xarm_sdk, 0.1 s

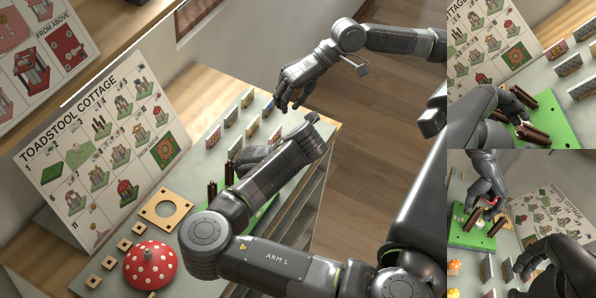R 435 -237 1026, 15 21 -96, 50 83 26, 20, tips 15 29 124, 23 65 125, 6 64 125, -10 40 66, -21 39 59. L 410 -33 970, 1 0 -100, -99 -10 -1, 30, tips 14 -24 124, 24 -69 125, 6 -69 125, -10 -41 65, -21 -39 59. Base. Camera 41 686 2014, 35 -55 -76, -84 -54 0
right.set_servo_cartesian([435.2, -237.5, 1025.5, 164.8, 1.2, 148.4])
right.set_gripper_position(181)
right.move_thumb(15.1, 29.1, 124.2)
right.move_index(23.5, 64.7, 125.3)
right.move_middle(6.0, 64.3, 125.4)
right.move_ring(-9.8, 40.2, 66.2)
right.move_little(-21.3, 39.1, 59.1)
left.set_servo_cartesian([409.9, -33.4, 970.2, -179.5, 0.1, -84.0])
left.set_gripper_position(267)
left.move_thumb(14.4, -24.1, 124.4)
left.move_index(24.1, -69.4, 125.0)
left.move_middle(5.9, -69.2, 124.8)
left.move_ring(-9.8, -41.0, 65.0)
left.move_little(-21.4, -39.4, 59.1)
base.move(0.0, 0.0, 0.0)

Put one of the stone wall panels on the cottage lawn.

right.set_servo_cartesian([440.0, -222.3, 1014.6, 168.0, 3.3, 140.9])
right.move_thumb(15.2, 28.4, 124.4)
right.move_index(23.6, 64.4, 125.5)
right.move_middle(6.0, 64.6, 125.5)
right.move_ring(-9.9, 40.5, 66.4)
right.move_little(-21.3, 39.1, 60.1)
left.set_servo_cartesian([409.6, -31.7, 997.1, -179.0, -0.4, -86.5])
left.set_gripper_position(265)
left.move_thumb(14.5, -24.0, 124.4)
left.move_index(24.1, -68.6, 125.0)
left.move_middle(5.8, -69.2, 124.8)
left.move_ring(-9.8, -40.0, 65.8)
left.move_little(-20.9, -39.5, 58.9)
base.move(0.1, 0.0, 0.0)
